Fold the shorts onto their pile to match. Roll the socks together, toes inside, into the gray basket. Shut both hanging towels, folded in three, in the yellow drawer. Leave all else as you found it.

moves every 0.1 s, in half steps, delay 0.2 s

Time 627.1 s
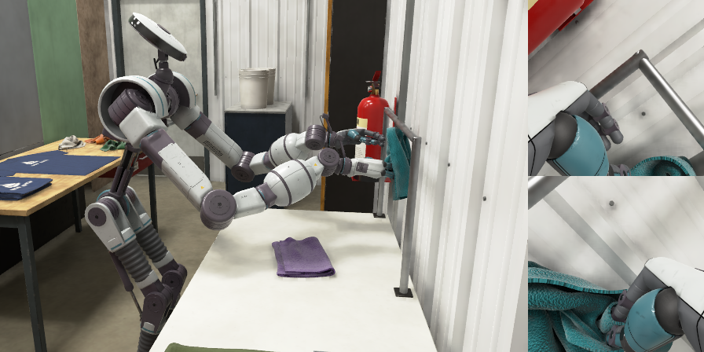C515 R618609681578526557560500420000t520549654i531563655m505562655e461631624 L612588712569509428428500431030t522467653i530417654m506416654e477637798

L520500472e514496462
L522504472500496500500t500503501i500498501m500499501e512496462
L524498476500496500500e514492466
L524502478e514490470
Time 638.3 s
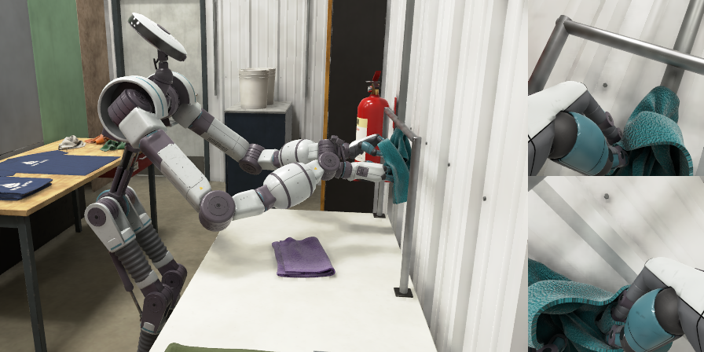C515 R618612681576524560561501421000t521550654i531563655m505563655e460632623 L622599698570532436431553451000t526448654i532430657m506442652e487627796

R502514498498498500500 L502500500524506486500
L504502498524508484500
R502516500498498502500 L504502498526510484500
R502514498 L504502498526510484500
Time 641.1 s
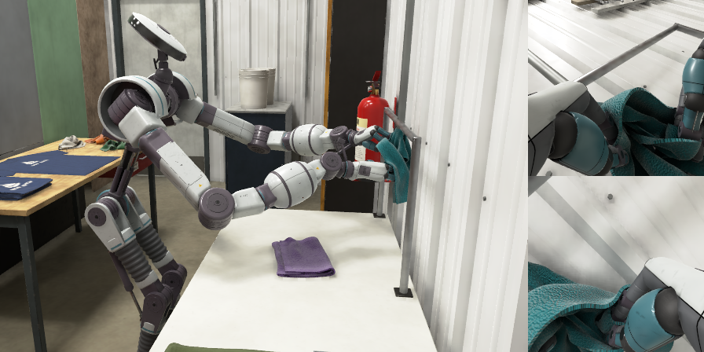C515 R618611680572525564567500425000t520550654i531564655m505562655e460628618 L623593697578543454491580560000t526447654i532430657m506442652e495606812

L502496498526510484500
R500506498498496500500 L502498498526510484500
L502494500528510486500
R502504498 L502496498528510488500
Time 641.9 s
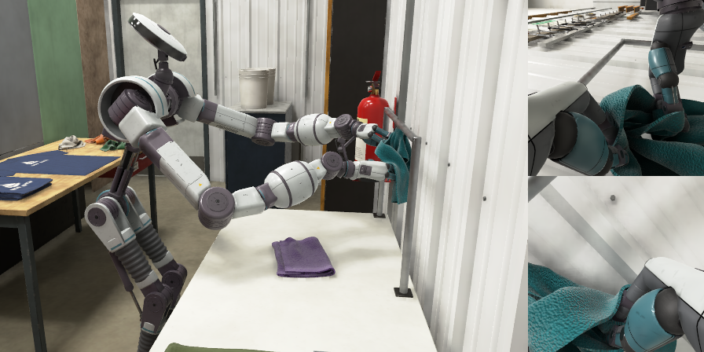C515 R618610679571525566568500427000t520550654i531564655m505562655e461627616 L624591696581542460515552584000t526447653i531430657m506442652e499597812

R500504498498498500500 L502498498524508490500
L502498498522508492500
L502498498520508492500
R502504500500498500500 L500500496520508492500
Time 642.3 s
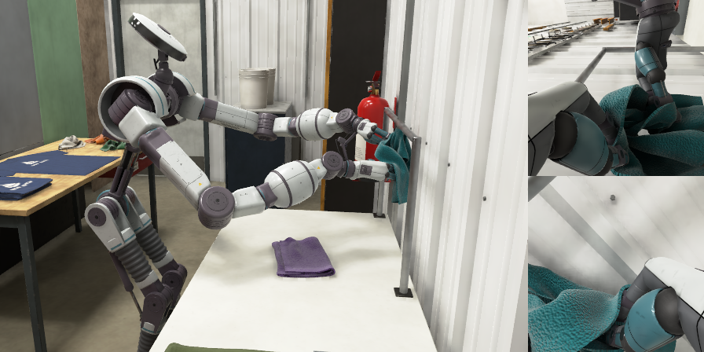C515 R618610679570526567569500428000t520550654i531564655m505562655e461626615 L624589696582542462523536590000t526447653i531430657m506442652e501591813

L500500496520508492500
L500498496520506492500
R500504498 L500500498520506492500
L500500498518506492500
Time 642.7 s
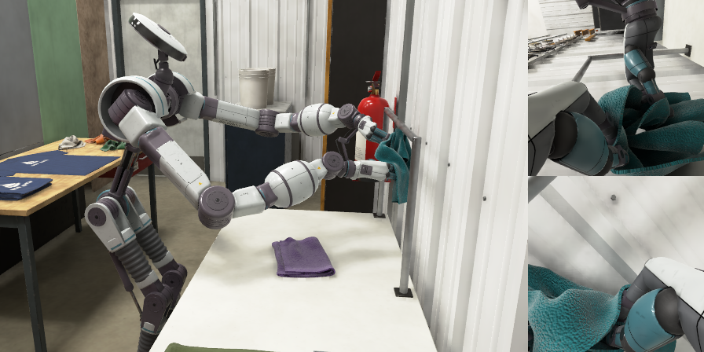C515 R618610679570525567569500428000t520550654i531564655m505562655e461626615 L624588696583542463530523593000t526447653i531430657m506442652e503587812

R500502498498498500500 L500500498518506494500
L502500498518506494500
L502498498518506492500
L500500496516506494500
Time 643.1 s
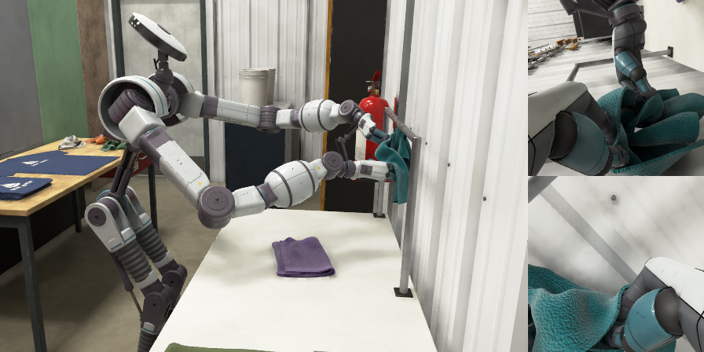C515 R618610679569526568570500429000t520550654i531564655m505562655e461626614 L624588696584542465534510594000t526447653i531430657m506443652e505582812

R502502498 L500502498510504496500i497531487
hold
Lt500466484
L500502498502500500500
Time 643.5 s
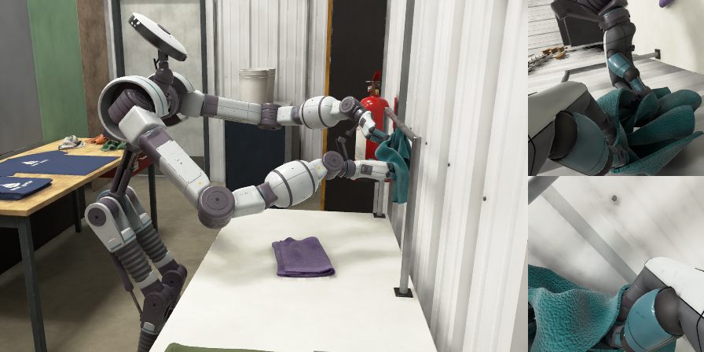C515 R618610679569526568570500429000t520550654i531564655m505562655e461625614 L624587696584542466537501593000t526447653i531430657m506443652e506579811

hold
hold
hold
hold
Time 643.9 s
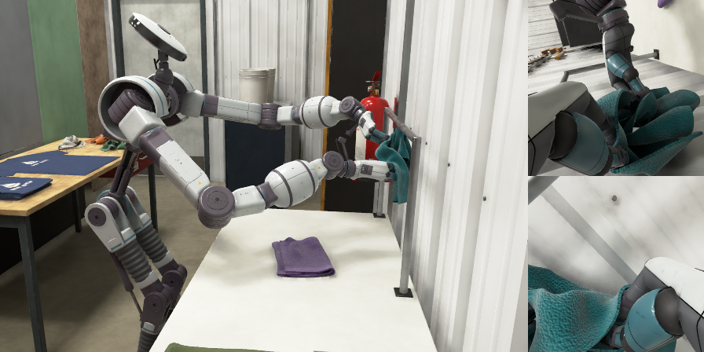C515 R618610679569526568570500429000t520550654i531564655m505562655e461625614 L624587696584542466537500593000t526447654i530430657m506443652e506578811

R500506500 L502508498
R500508500e498494494 L502512498
R502510500e498494494 L500518498
R502510498e498498496 L500520498
R502514500e498504500 L500528498
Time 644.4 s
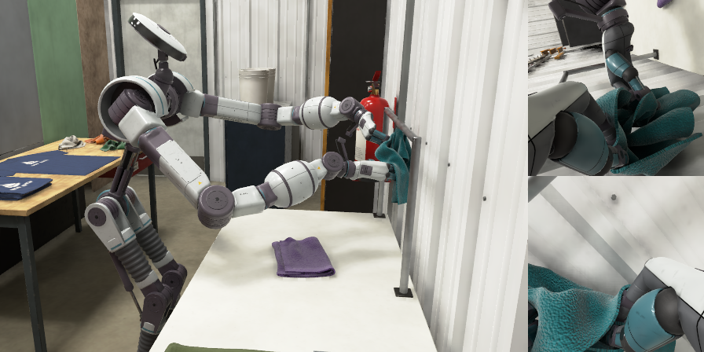C515 R618610679569525568570500429000t520550654i531564655m505562655e461625613 L624588696584542466537500593000t525447654i530430657m506443652e506579811

R502512498e498504500 L502528498
R502514498e498504500 L500530496
Re498504500 L500532496
hold
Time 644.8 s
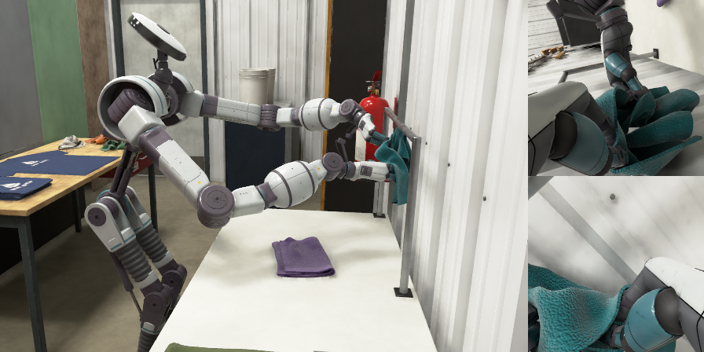C515 R618611679569525568570500429000t520550654i531564655m505563655e461625613 L624589696585541466537501593000t525447654i529430657m506443652e505580811

hold
R504512500
hold
hold
hold
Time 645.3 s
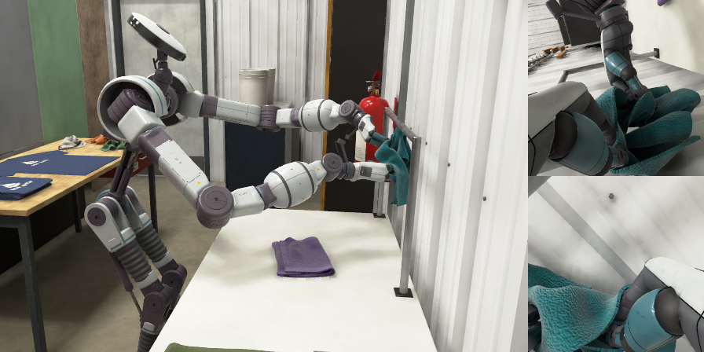C515 R617611679569525568570500429000t520550654i531564655m505563655e460625614 L624590696585541466537502593000t525447654i529430657m506443652e505581811

R506514498 L500530498
R506516498 L500536498
R504518498 L502542498
R504520500 L502548498
R504522498 L500550496
R506524498 L500552496
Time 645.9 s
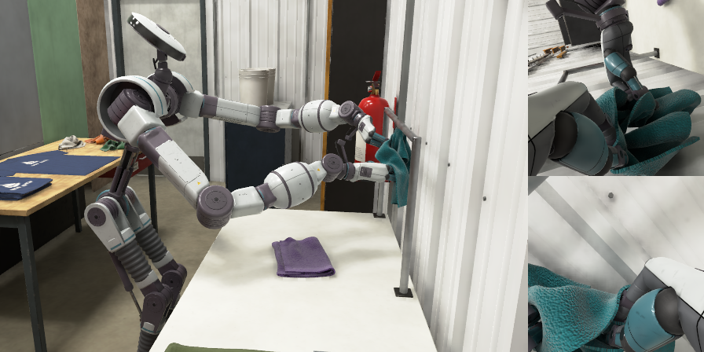C515 R617612679569525568570500429000t520550654i531564655m505563655e460626614 L624591696585540466537502593000t525447653i529430657m506443652e505582811

hold
hold
hold
L502548498
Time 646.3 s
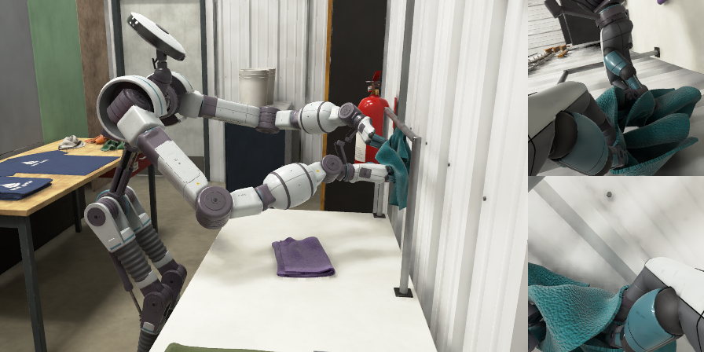C515 R617612679569524568570500429000t521550654i531564655m505563655e460626614 L624592696585539466536503593000t525447653i528430657m506443652e505583810

hold
L500556498
L500562498
L502568498
L502570496
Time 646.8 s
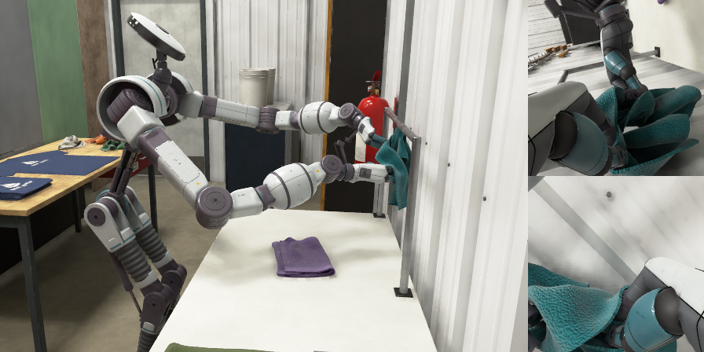C515 R617612679569524568570500429000t521550654i531564655m505563655e460626614 L624592696585539465536503593000t524447653i528430657m506443652e505584810

hold
hold
hold
hold
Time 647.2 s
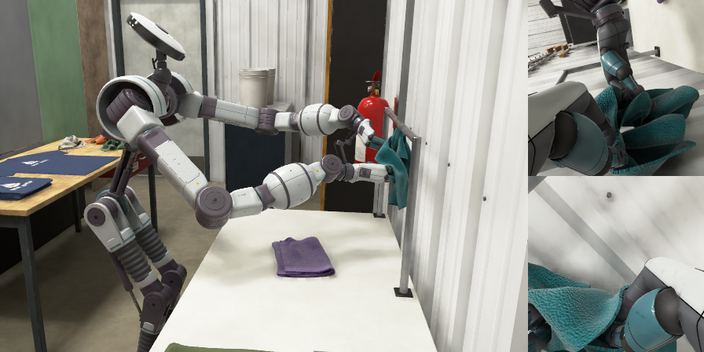C515 R617612679569524568570500429000t521550654i531564655m505563655e460626614 L624594696586538465536504593000t524447653i527429657m506443652e504585810

L502570498
L502576498
L500582498
L500584496
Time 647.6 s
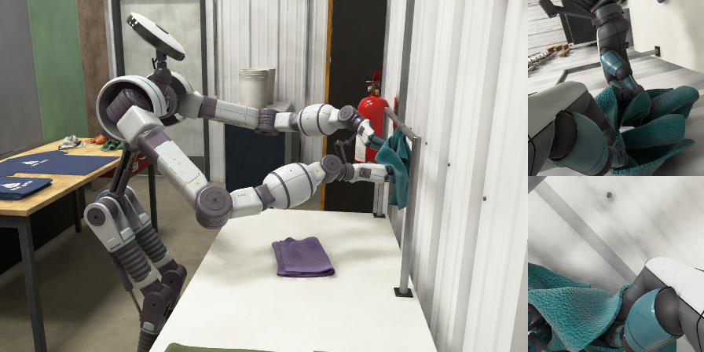C515 R617612679569524568570500429000t521550654i531564655m505563655e460626614 L624594696586538465536504593000t524447653i527429657m506443652e504586810

L502578496
hold
L500576498
hold
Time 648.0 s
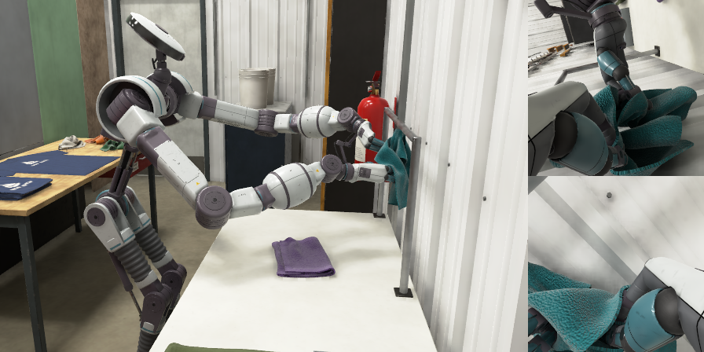C515 R617612679569524568570500429000t521550654i531564655m505563655e460626614 L624595696586538465536505593000t524447653i526429657m506443652e504587810

hold
hold
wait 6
R512524492 L500580502514508506500
R512526486 L500584508514510506500
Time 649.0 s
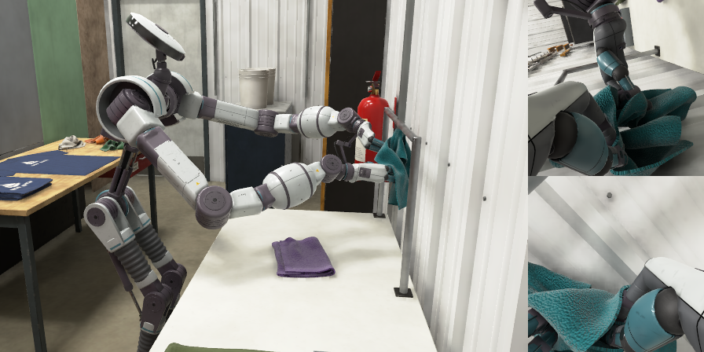C515 R617612679569524568570500429000t521550654i531564655m505563655e460626614 L624596696586538465536505593000t524447653i526429657m506443652e504587810

R512530482 L502588512514512506500
R510530482 L502590512516512504500
L500590508
R514512500500500502500 L514512498500500502500
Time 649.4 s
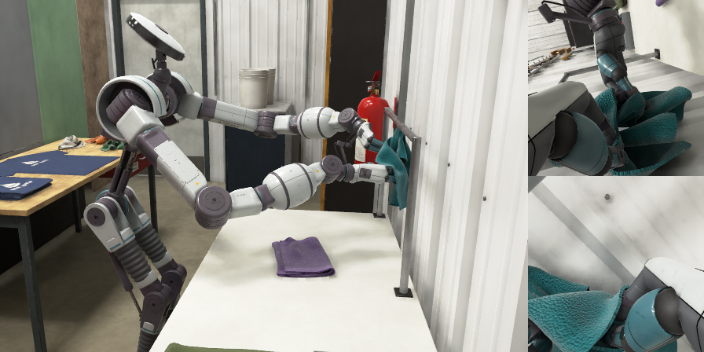C515 R617612677569524568570500429000t521550654i531564655m505563655e459626613 L624596697585538462539505592000t525447653i525428657m506443652e503589810

R514512504
L512520498
hold
hold
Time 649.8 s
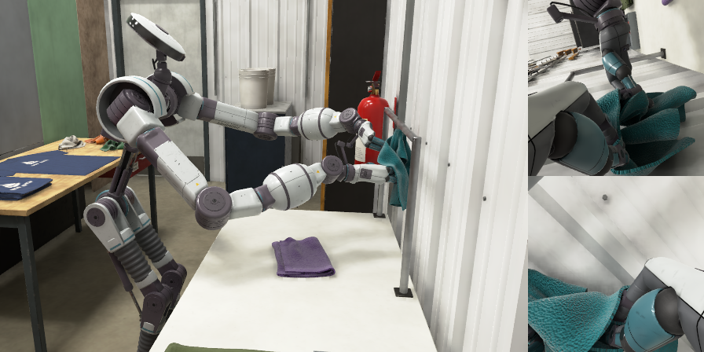C515 R617612677569524568570501429000t521550654i531564655m505563655e460627614 L625595698584536460539509591000t527447653i527429657m506443652e503590810

L500528500
hold
hold
hold
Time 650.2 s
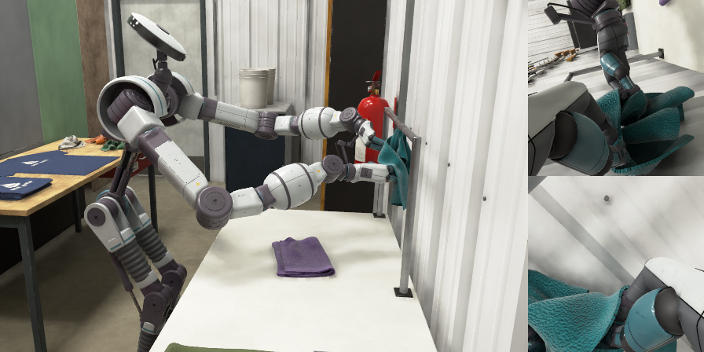C515 R617612677569524568570500429000t520550654i531564655m505563655e460626613 L625594698584536460540507591000t527447653i528429657m506443652e503589810

hold
hold
hold
hold
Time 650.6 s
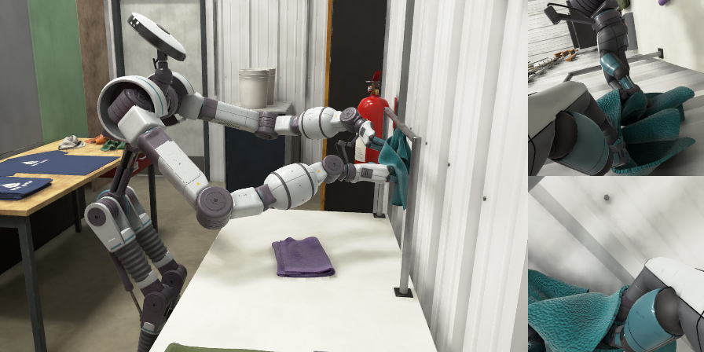C515 R618612677569524568570500429000t520550654i531564655m505563655e460626613 L625595698584536460540507591000t527447653i528429657m506443652e503589810

hold
hold
hold
hold
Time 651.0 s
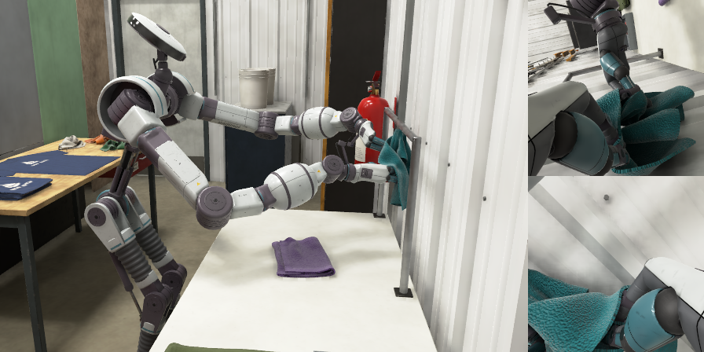C515 R618612677569524568570500429000t520550654i531564655m505563655e460626613 L625595698584536460540507591000t527447653i528429657m506443652e503589810

hold
hold
hold
R504520498 L502534500506502502500
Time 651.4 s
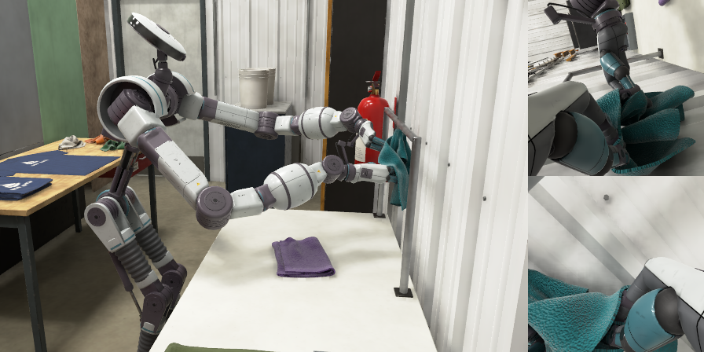C515 R618612677569524568570500429000t520550654i531564655m505563655e460626613 L625595698584536460540507591000t527447653i528429657m506443652e503589810

R504522498 L500538500508502504500
R506526498 L498542500510502506500
R506528498 L498548500512502506500i500533486
R506530498496500502500 L496554500512504506500
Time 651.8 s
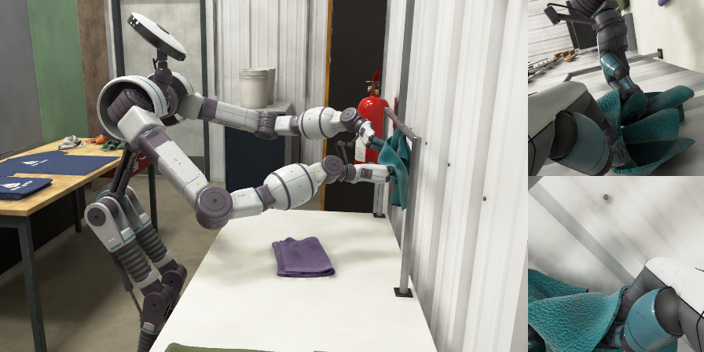C515 R618612677569524568570500429000t521550654i531564655m505563655e459626614 L625595698584537460540507591000t527447653i528429657m506443652e503589810

R506532496 L496560502514504508500
R508534496 L496566502516504508500
R510536498496498504500 L496574502518504508500
R510538498 L496580500518506510500
